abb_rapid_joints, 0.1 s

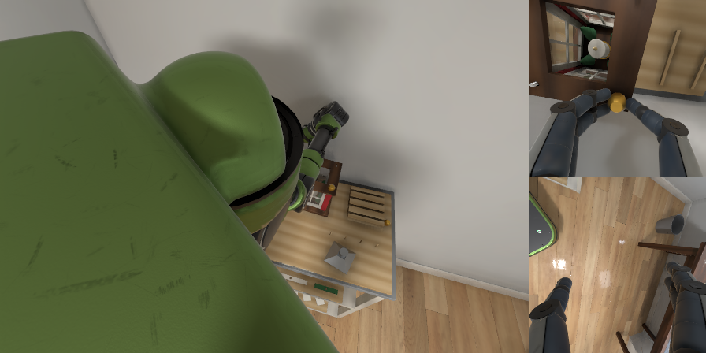R joints 21 -21 111 0 -105 0, 340 -316 111, 40 -15 -90, 85 -31 43, 126, tips 0 -75 146, 12 74 147, -12 74 147. L joints 39 32 63 -37 -102 -81, 482 620 210, 5 -2 -100, -80 60 -5, 19, tips 0 19 145, 12 -18 146, -12 -17 146. Torso joints 842. Base. Head 68 55. Camera 61 69 998, 22 54 -82, 93 -38 0
T_ROB_R: MoveAbsJ [20.6,-20.9,110.9,0.0,-104.7,-0.5], vmax, fine, tool0;
T_ROB_R: g_MoveTo 126.1;
T_ROB_R: Set_thumb [0.0,-74.9,145.6];
T_ROB_R: Set_index [11.5,73.7,146.7];
T_ROB_R: Set_middle [-11.5,73.7,146.7];
T_ROB_L: MoveAbsJ [38.9,31.7,63.4,-37.0,-101.8,-81.5], vmax, fine, tool0;
T_ROB_L: g_MoveTo 19.4;
T_ROB_L: Set_thumb [0.0,19.2,144.7];
T_ROB_L: Set_index [11.5,-17.7,146.4];
T_ROB_L: Set_middle [-11.5,-16.8,146.1];
Set_torso [842.2];
Set_base [0.0,0.0,0.0];
Set_head [67.7,54.6];

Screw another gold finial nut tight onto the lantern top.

T_ROB_R: MoveAbsJ [20.7,-20.9,110.9,0.0,-104.7,-0.6], vmax, fine, tool0;
T_ROB_R: Set_index [11.5,73.6,146.8];
T_ROB_R: Set_middle [-11.5,73.6,146.8];
T_ROB_L: MoveAbsJ [38.8,32.6,61.9,-37.2,-104.2,-78.4], vmax, fine, tool0;
T_ROB_L: g_MoveTo 3.0;
T_ROB_L: Set_thumb [0.0,12.9,142.6];
T_ROB_L: Set_index [11.5,-13.6,144.7];
T_ROB_L: Set_middle [-11.5,-11.5,144.7];
Set_base [-0.1,0.1,0.0];
